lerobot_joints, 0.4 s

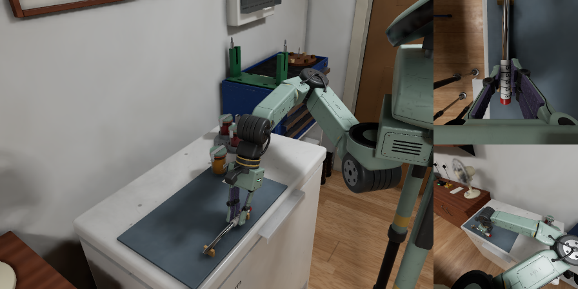R joints 56 107 -73 138 -69 68 7, 531 174 35, 7 34 -94, 98 -21 0, 17. Torso joints 582. Base. Camera 256 806 659, 40 -77 -50, -90 -43 -6
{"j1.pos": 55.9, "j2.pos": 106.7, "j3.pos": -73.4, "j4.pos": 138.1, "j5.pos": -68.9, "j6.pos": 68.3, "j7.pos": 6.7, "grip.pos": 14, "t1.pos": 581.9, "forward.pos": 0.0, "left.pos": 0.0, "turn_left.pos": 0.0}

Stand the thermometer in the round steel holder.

{"j1.pos": 56.0, "j2.pos": 107.7, "j3.pos": -70.7, "j4.pos": 137.0, "j5.pos": -66.6, "j6.pos": 70.3, "j7.pos": 5.5, "grip.pos": 10, "t1.pos": 582.0, "forward.pos": 0.0, "left.pos": 0.1, "turn_left.pos": 0.0}
